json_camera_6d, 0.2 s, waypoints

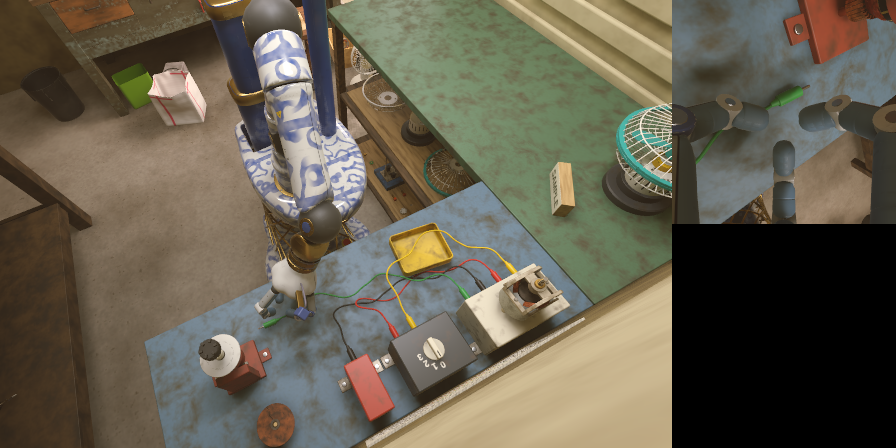R -119 180 746, -37 73 57, -89 -46 3, 26, tips 0 -21 132, 18 10 132, -18 10 133. Base. Camera 775, -7 -50 -86
{"arm": {"position": [-0.119, 0.180, 0.746], "rotation": [-0.283, 0.498, -0.820, -0.887, -0.462, 0.025], "gripper": 0.026, "thumb": [0.000, -0.021, 0.132], "index": [0.018, 0.010, 0.132], "middle": [-0.018, 0.010, 0.133]}, "base": [0.000, 0.000, 0.000]}

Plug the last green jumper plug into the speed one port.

{"arm": {"position": [-0.118, 0.180, 0.746], "rotation": [-0.283, 0.497, -0.820, -0.886, -0.462, 0.026], "gripper": 0.026, "thumb": [0.000, -0.021, 0.132], "index": [0.018, 0.010, 0.132], "middle": [-0.018, 0.010, 0.132]}, "base": [0.000, 0.000, 0.001]}
